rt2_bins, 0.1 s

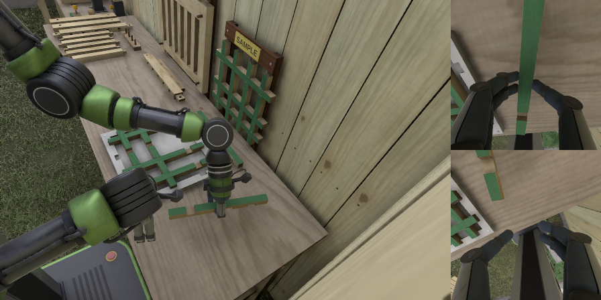R 285 -144 131, -1 0 -100, -37 -93 0, 41, tips 0 -30 145, 12 28 146, -12 29 147. L 477 -154 71, 4 5 -100, -32 -95 -6, 16, tips 0 16 144, 12 -17 146, -12 -17 146. Base. Camera 228 -459 721, 43 53 -73, 84 -53 11

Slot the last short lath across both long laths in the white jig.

0 128 128 128 128 128 128 173 128 128 128 128 128 128 128 128 128 128 146 129 134 122 91 252 128 128 128 128 128 128 128 128 128 128 128 128
